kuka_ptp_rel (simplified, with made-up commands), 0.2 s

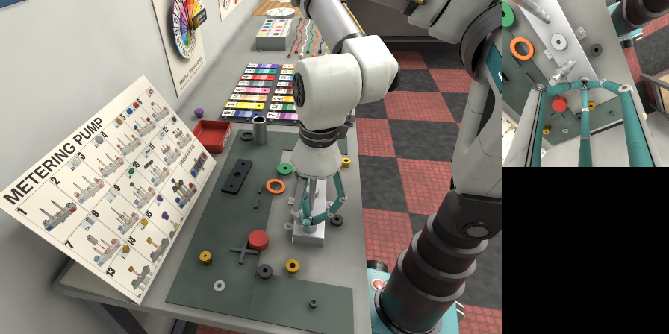R joints 112 3 -99 128 99 -72 -7, 311 149 66, 0 0 -100, -64 77 0, 10, tips 0 -13 199, 9 5 199, -9 5 199. Torso joints 310. Base. Camera 255 534 550, 31 -68 -66, -93 -36 -7

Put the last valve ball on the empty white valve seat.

GRIP(0.0)
SET_thumb({thumb_x 0.0, thumb_y -3.4, thumb_z 0.5})
SET_index({index_x 5.7, index_y 3.0, index_z 1.9})
SET_middle({middle_x -5.7, middle_y 3.0, middle_z 1.9})
